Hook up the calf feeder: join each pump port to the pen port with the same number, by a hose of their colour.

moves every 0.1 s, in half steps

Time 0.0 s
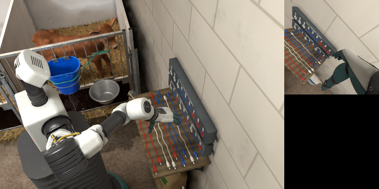C548 R515731412500600500587500550096t515488623i521606624m504606625r487607622l472604602e444664338

R498496504
B500503501
B499511504
B499522509
B498533513
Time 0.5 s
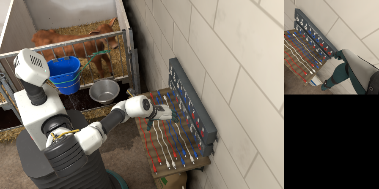C548 R512731418500600501586500551096t515488623i521606624m504606625r487607622l472604602e442663343

R493494515 B498543517
B497551520
B497556522
B496560524
B496561524
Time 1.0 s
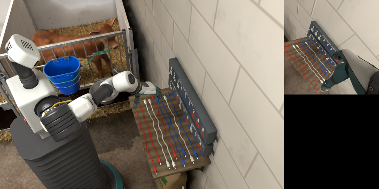C548 R496731453500600500582500558096t515488623i521606624m504606625r487607622l472604602e433663369

B496561524
B496558523
B496553522
B497547519
B498538515
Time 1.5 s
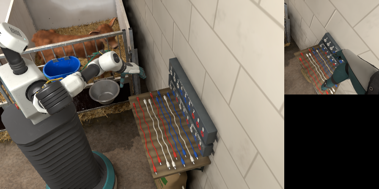C548 R477730484500600500577500564096t515488623i521606624m504606625r487607622l472604602e422664396

B498528511
B499517507
hold
hold
B500500500
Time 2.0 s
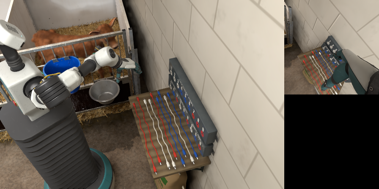C548 R474731490500600500576500565096t515488623i521606624m504606625r487607622l472604602e418665403

E489498
E464493
E431487
E404483
E394481
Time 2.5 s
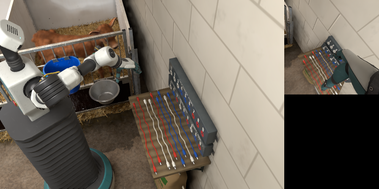C548 R473731491500600500576500565096t515488623i521606624m504606625r487607622l472604602e417663405

E405483
E437489
hold
hold
hold
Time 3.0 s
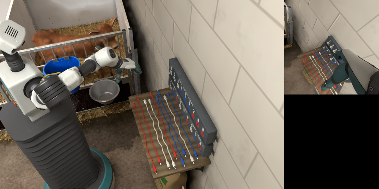C548 R473731490500600500576500565096t515488623i521606624m504606625r487607622l472604602e417664404

hold
hold
hold
hold
Ri499500500m500495500r500499500
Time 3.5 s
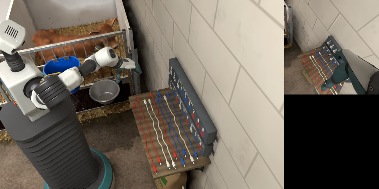C548 R473731490500600500576500565096t515488623i521606624m504606625r487607622l472604602e417664404

Ri497500500m500471496r500482501l500495503
Ri496500500m501447477r501452490l503467506
Ri495500500m502449460r502439461l507440489
Rm502471457r502459450l507444459
Rm501491473r501485463l502473455
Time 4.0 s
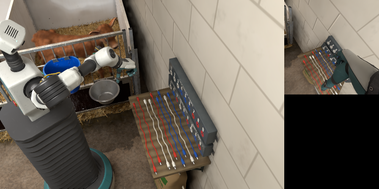C548 R473731490500600500576500565072t515488623i515605624m506545586r489542585l478542589e417664404

Rm500499490r501498482l501496474
Rm500499497
Rr500500496l501500498
Rr500500498
Rl500500498
Rl500500498
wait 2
Rl500501499
hold
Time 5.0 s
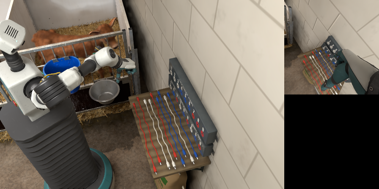C548 R473731490500600500576500565072t515488623i515605624m506543575r490540566l478539560e417664404

hold
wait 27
R504512496498494498500t500509502i500485502
R509528488496488496500t500512502i500483502
R517544485496484494500t500513501i500486501
R523550485496484492500t500510500i500489500
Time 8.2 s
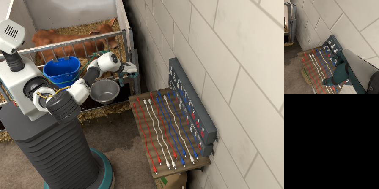C548 R476737488503600498570499571049t515501625i515588626m506543575r490540566l478539560e425678397

R525550489497484490500t500509500i500490500
R522542495499490490500t500510500i500490500
R518534501500494492500t500509500i500489500
R518530505500498492500t500508500i500488500
R520528505500498492500t500509500
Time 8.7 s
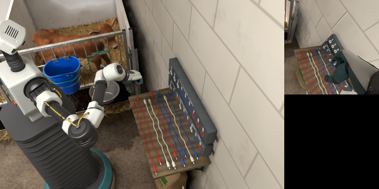C548 R481747486510600499565495576029t515514625i515572626m506543575r490540566l478539560e436711391

R522528503501498490500t500509499i500493499e521638521
R526534503503500490500t500511499e514654531
R534548504503506490500t500502499i500495499e504628530
R542560502503510490500t500499500i500500501e494626538
R542560500502516492500t500503500i500500501
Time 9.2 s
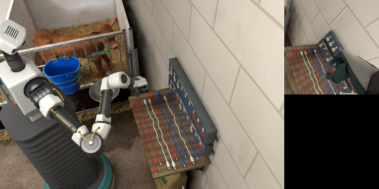C548 R491759485518598500567487573016t515523624i515565626m506543575r490540566l478539560e439743398

R538570500500520496500t500504500
R538572498498524498500t500505500
R538582494494526500500t500506499i501492498m500500499r500500499
R539592488492530502500t500502500i500500499r500501500
R535598482488532503500
